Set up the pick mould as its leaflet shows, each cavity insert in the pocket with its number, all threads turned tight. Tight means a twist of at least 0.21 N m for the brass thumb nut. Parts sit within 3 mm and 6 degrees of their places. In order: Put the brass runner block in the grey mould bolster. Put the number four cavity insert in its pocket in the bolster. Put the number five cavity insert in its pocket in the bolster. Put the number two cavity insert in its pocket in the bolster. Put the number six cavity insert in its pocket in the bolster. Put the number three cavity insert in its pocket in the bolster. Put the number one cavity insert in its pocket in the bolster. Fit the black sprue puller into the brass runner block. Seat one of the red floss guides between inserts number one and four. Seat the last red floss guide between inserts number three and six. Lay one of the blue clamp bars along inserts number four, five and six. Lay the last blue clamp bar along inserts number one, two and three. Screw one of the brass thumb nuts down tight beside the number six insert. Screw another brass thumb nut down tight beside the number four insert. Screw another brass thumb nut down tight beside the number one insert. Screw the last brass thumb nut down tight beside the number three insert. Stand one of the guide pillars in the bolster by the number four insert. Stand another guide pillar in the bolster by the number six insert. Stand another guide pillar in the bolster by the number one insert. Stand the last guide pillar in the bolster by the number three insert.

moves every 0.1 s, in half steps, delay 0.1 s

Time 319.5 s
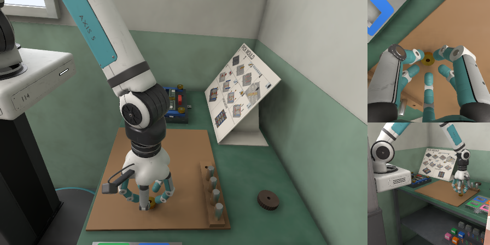C535 R485612337500600500499500600037t500473646i525492646m516522647r484522647l475492647e428471367

R498498501
hold
hold
R503502500t500498500i502499500m501501500r499501500l499499499
R506506501i503499500m501502500r499502500l498499499
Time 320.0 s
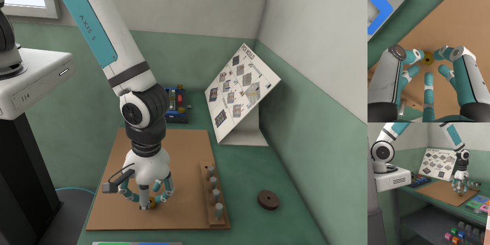C535 R485612337500600500499500600037t500473646i525492646m516522647r484522647l475492647e428471367

R503514500l498499500
R500520500m501501500r499501500
R500524500
R498524501
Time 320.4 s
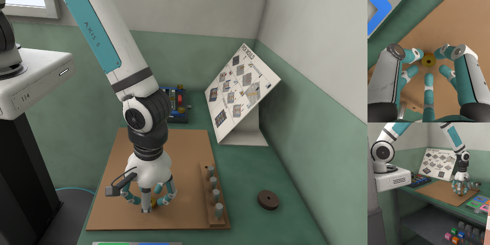C535 R486616337500600500499500600041t500472646i528491646m517523647r483523647l473491647e430473366

R497518500
R497510500500500500500
hold
hold
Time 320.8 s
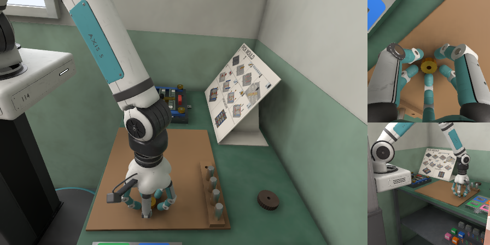C535 R486620337500600500499500600042t500472646i528491646m517523647r483523647l473491647e432475365

hold
Rt500503500i497501500m498497500r502497500l504501500
Rt500506500i494502500m496494500r504494500l507502500
Rt500509500i491503500m494492500r506492500l505502500
Rt500504500i496501500m497496500r503496500l505502500
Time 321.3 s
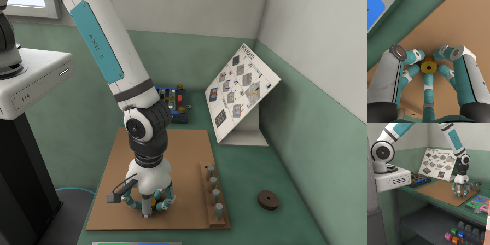C535 R486620337500600500499500600033t500476646i524492646m515520647r485520647l477492647e432475365

Rt500504500i495501500m497496500r503496500l505502500
Rt500503498i496501498m496495497r504495497l505502497
Rt500511494i485505492m490486491r510486491l515505491
Rt500517490i477508485m484479484r515479484l523508485
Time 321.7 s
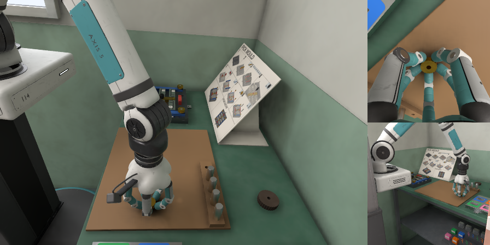C535 R486620337500600500499500600026t500479646i520493647m512517647r488517647l480493647e432475365

Rt500518490i475508484m484478483r516478483l524508484
Rt500518490i475508484m484478483l524508484
Rl524509484
Rm484478482r515478483
hold
R500494500
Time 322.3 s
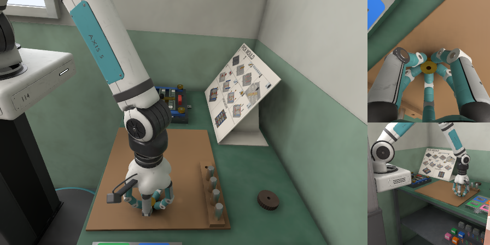C535 R486620337500600500499500600023t500480645i519494645m511515646r489516646l481493646e432475365

R500486500
R498472504500498500500
R496456508500496500500
R493446525500488500500
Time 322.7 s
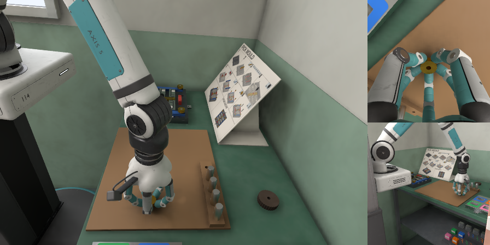C535 R487617338500600500499500600023t500480645i519494645m511515646r489516646l481493646e431474366

R490442549500476500500
R487452575500466500500
R484468599500458500500
R482482613501452502500
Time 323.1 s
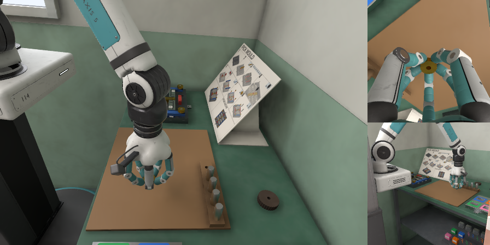C535 R485606348500600500483500598023t500480645i519494645m511515646r489516646l481493646e424466373

R480492617501452502500
R479498620500452500500
R479498620502452499500
R478498621503452500500
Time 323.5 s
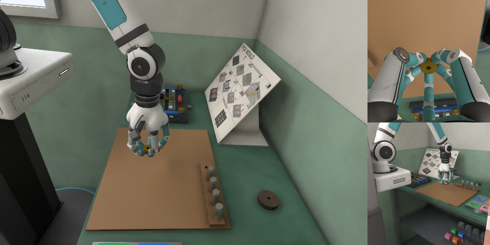C535 R481604373500600499449501586023t500480645i519494645m511515646r489516646l481493646e420461385

R479498620503452500500
R480500621503450500500
R480498621502450499500
R479498620500452500500
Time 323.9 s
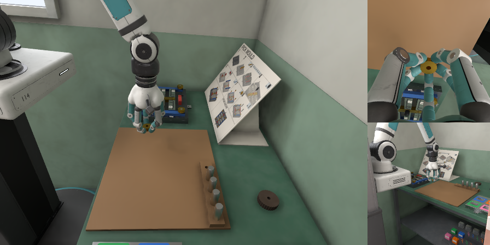C535 R477604400500600500421500562023t500480645i519494645m511515646r489516646l481493646e417459396

R479498620501452502500
R481498619503452500500
R481498619503452500500t500518489i475506484m485478483r514478483l523510485
R480498621503452500500
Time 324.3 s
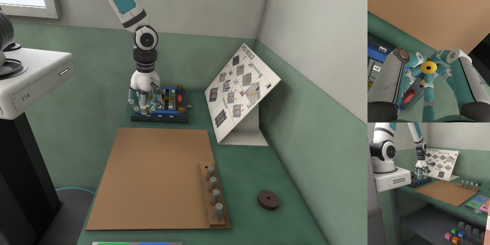C535 R472604426500600499404500529023t500480645i519494645m511515646r489516646l481493646e415459407

R480498621503452500500
R480500621503452500500
R482498620503452500500
R482498620503452500500
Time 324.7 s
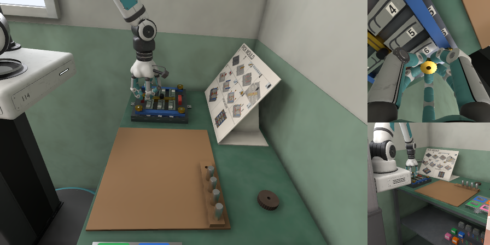C535 R468604453500600499400500493023t500480645i519493645m512515646r489516646l481494646e414461419

R480498621503452500500
R480498617502452499500
R483500608500454500500
R485502589501460502500i476508484l523509485
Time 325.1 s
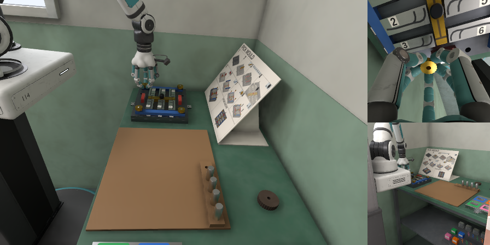C535 R464604479500600499409500458023t500480645i519493645m512515646r489516646l481494646e414466431

R487506565503468500500
R493506539503480500500
R497504517502492499500
R498502504502498499500
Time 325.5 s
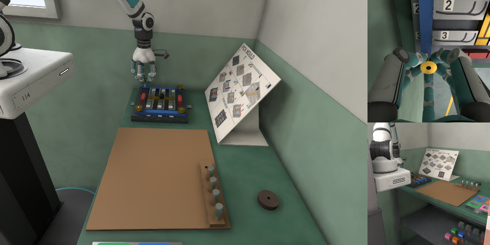C535 R461605494500600499422499437023t500480645i519493645m511515646r489516646l481494646e414471439

hold
hold
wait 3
R499496496
hold
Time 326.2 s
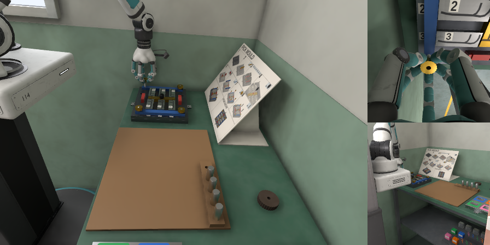C535 R461606495500600500423500436023t500480645i519494645m511515646r489516646l481494646e414471439

R498498497
hold
hold
Rt500519489i476508484r513477483
R499500498
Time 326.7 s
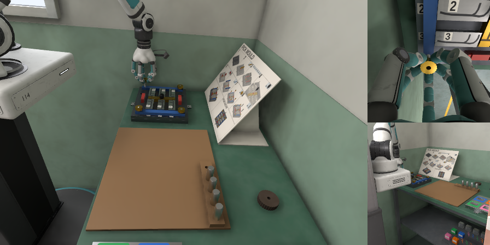C535 R461606495500600500423500436023t500480645i519494645m511515646r489516646l481494646e414471439

hold
R499502498
R499504498
R499506498
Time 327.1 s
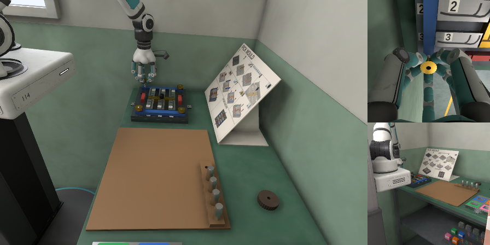C535 R461607495500600500423500436023t500480645i519494645m511515646r488515646l481493646e414472439

R499506498
R499506498
R499506498
R499506498
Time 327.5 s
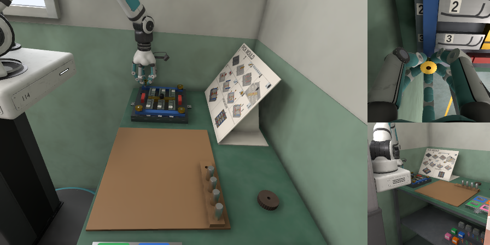C535 R461609495500600500423500436023t500480645i519494645m511515646r488515646l481493646e415473440

R497508500
R497508500
R499506498
hold
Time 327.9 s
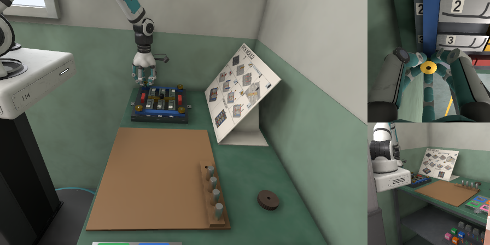C535 R461611495500600500423500436023t500480645i519494645m511515646r488515646l481493646e416474441

hold
R499498498500514500500t500518489i477506485m486478483r514478484l521509486
R499498498500534500500t500517491i478505487m487479485r513480486l520509488
R499498498500556500500t500516491i480505488m488481486r512481487l518508489
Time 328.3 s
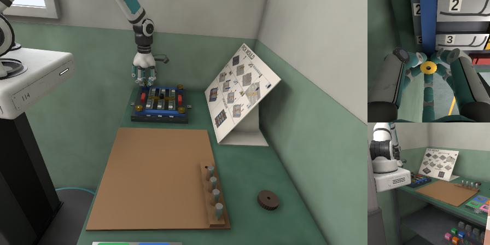C535 R461611495500600500418500442023t500480645i519494645m511515646r488516646l481494646e416474441

R499498498500576500500t500515492m488482487r511481488l518507490
R499498498500590500500i481506489r510482488l517507490
R499498498500600500500t500514492i482505490m489483488l516507491
R499498498500604500500i483505490r509483489l516506491
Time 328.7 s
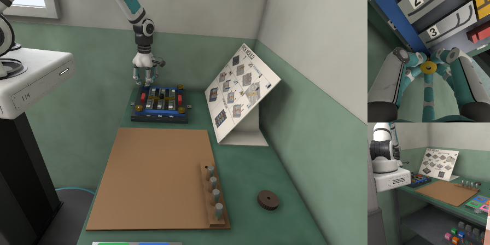C535 R461611495500600500400500498023t500480646i519493645m512515646r488516646l481494646e416474441

R499498498500604500500m489484489
R499498498500604500500
R500498497500604500500
R500498497500604500500
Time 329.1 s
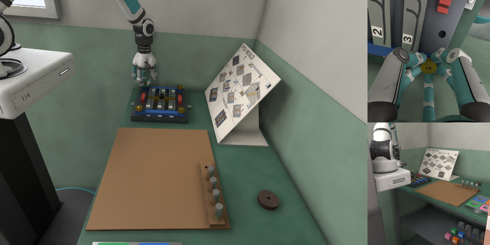C535 R461611495500600500428499569023t500480646i519493646m512515646r488516646l481494646e416474441

R499498498500606500500
R499498498500606500500
R498498497498604501500
R499498496498604501500
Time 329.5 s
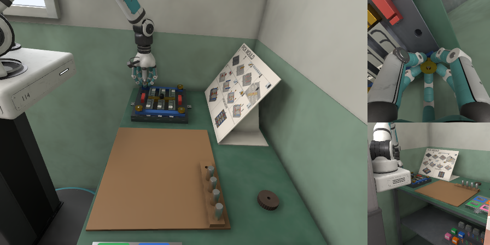C535 R461611495500600500498500600023t500480645i519493646m512515646r488516646l481494646e416474441

R499500496500604500500
R498498497500604500500
R498498497500606500500
R498500497500606500500
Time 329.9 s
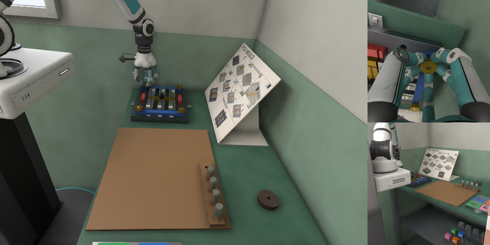C535 R461611495500600500569500572023t500480645i519493646m512515646r488516646l481494646e416474441

R498498497500602500500
R498498497500588500500
R498498497500568500500
R498498497500538500500
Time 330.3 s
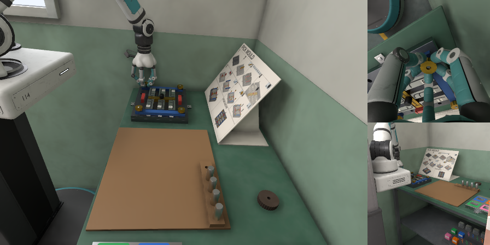C535 R461611495500600500599500511023t500480646i519493646m512515646r488516646l481494646e416474441

R498498497500514500500
hold
hold
R498500497500498500500t500511494i487505493m491488492r507487492l512504494
R498500497500496500500t500504498i495502498m497496498r502495498l504501498
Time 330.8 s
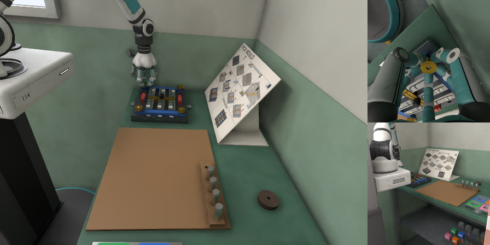C535 R461611495500600500600500499023t500480646i519493646m512515646r488516646l481494646e416474441

R498498497498492501500t500499500i500499500m501500500r500501500l499500500
R498500497498484501500i500499500
R498500497500464500500t500499500i500499500m500500499r500501500l499500500
R498500497502442499500i500500499r499500500l499500500
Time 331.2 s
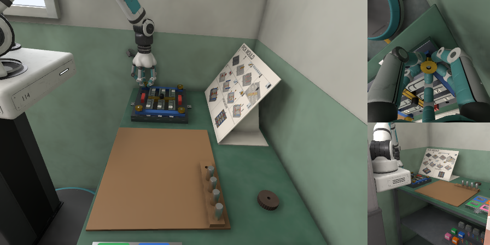C535 R461611495500600500600500505027t500478646i521493646m513517647r488517646l480493646e416474441

R499498498500420500500t500497500i502499500m502502500r498502500l497499500
R499498498500404500500i502499499
R497498500500398500500i502499500
R497498500500396500500m501501500r499502500
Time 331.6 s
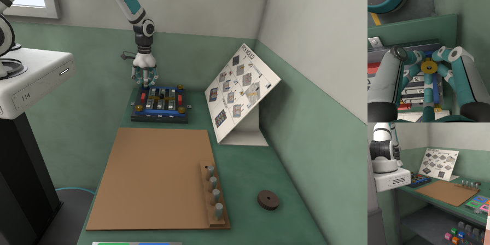C535 R461611495500600500582500558031t500476646i523492646m514519647r486519646l478492646e416474441

R499496498500396500500m501502500r499502500l499500500
R499496498500396500500t500499500i501500500l498500500
R499498498500396500500
R499498498500396500500
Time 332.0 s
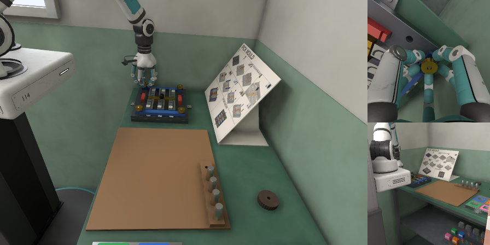C535 R461611495500600500517500599035t500475646i524492646m515520647r485521646l476492646e416474441

R499498498500396500500
R497498500502396499500t500499501i501500501
R497498500503396500500
R499496498500396500500
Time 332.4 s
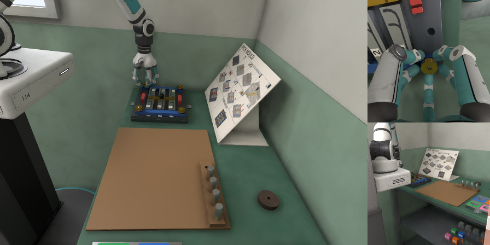C535 R461611495500600500443500582036t500474646i524492646m516521647r485521646l475492646e416474441

R499498498500396500500
R498498497500396500500
R498498497500396500500
R499496498500394500500
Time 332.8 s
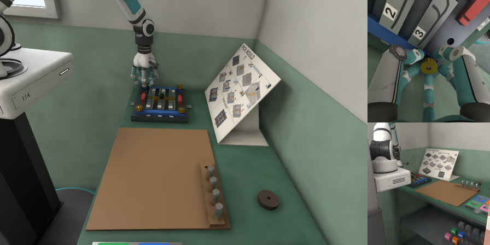C535 R461611495499600500402499518036t500473647i525492647m516521647r485521646l475492646e416474441

R499498498502400499500
R499498498502416499500
R499498498500438500500
R497498500500466500500
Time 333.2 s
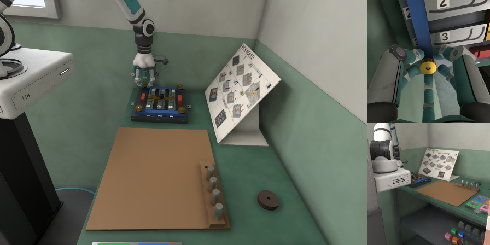C535 R461611495500600500415500448036t500473647i525492647m516521647r485521646l475492646e416474441

hold
hold
R499496498500502500500t500501500i499501500m499500500
R499498498500504500500t500505500i495502500m497497500r502497500l503501500
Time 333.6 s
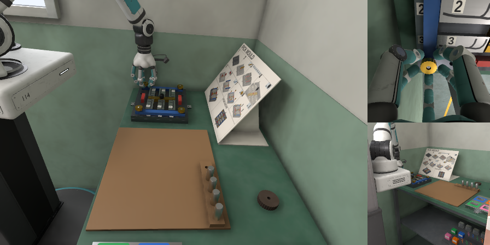C535 R461611495500600500423500436036t500473647i525492647m516521647r485521646l475492646e416474441

R499498498500508500500t500506500m497496500r503496500l504501500
R498498497500516500500t500506500i494502500m497496500
R498498497500534500500m498497500r502497500l504501500
R499498498500556500500t500503498i496501498m498497498r502497498l503501499
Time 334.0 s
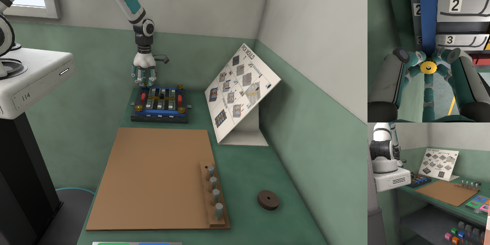C535 R461611495500600500419500441028t500478647i521493647m513518647r487518647l478493646e416474441

R499498498500580500500t500508496i490503494m494492495r506492495l508503496
R498498497500596500500t500509495i488504493m493491494r507490494l510503494
R499498498500602500500
R499496498500604500500t500509495i488505493m493490493r507489493l511503494
